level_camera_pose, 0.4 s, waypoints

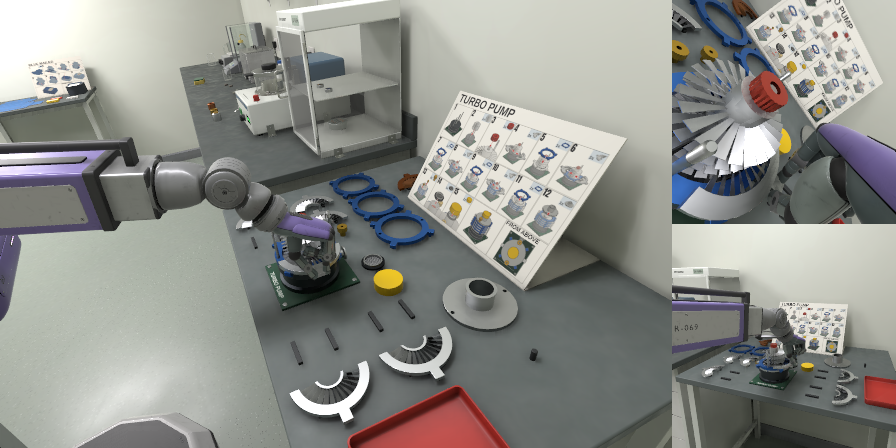R -75 433 520, 11 97 -24, 93 -1 37, 0, tips 16 35 121, 16 59 122, 7 33 70, -8 29 64, -17 31 57. Base. Camera 516, -6 54 84, 99 11 0
R481608380511597476593499537000t500500500i500500500m500500500r500500500l500500500 B500500500

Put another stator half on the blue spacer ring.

R480608383t508540474i509459476r500501499l501500500
